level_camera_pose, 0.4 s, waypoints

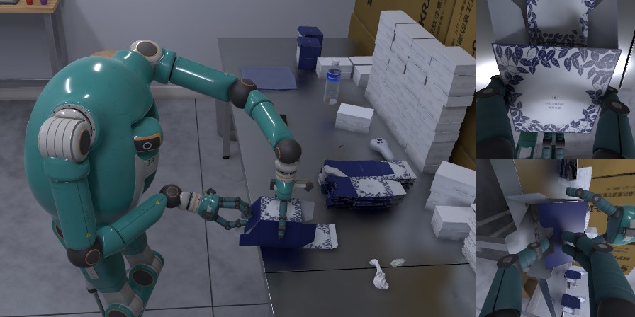R 67 1074 1302, 96 27 -5, 27 -96 0, 19, tips 0 -19 146, 12 17 147, -12 17 147. L 174 1061 1299, 0 100 0, -5 0 -100, 126, tips 0 75 146, 12 -74 147, -12 -74 146. Base. Camera 1894, 2 55 83, 100 -4 0
R517769575596527495527404500019t500500500i500500500m500500500 L544765575500600500495500400126t500500500i500500500m500500500 B500500500

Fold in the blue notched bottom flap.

R521772575596527496527404501019i500499499m500499499 L544766575499600500495500400117t500494502i500507503m500505502
